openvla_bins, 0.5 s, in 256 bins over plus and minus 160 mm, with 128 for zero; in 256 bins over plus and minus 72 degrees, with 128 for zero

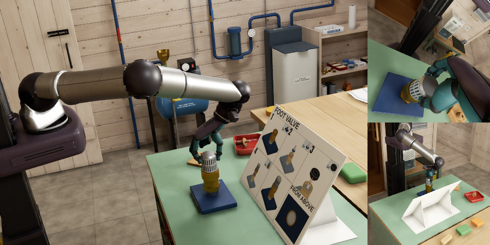R 79 114 1374, 12 92 38, -99 10 6, 41, tips 14 17 124, 23 74 125, 5 73 125, -10 43 56, -22 42 51. Camera 805, -12 -91 -39

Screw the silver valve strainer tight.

128 128 127 133 161 141 71 128 128 128 128 128 128 128 128 128 128 128 128 128 128 128
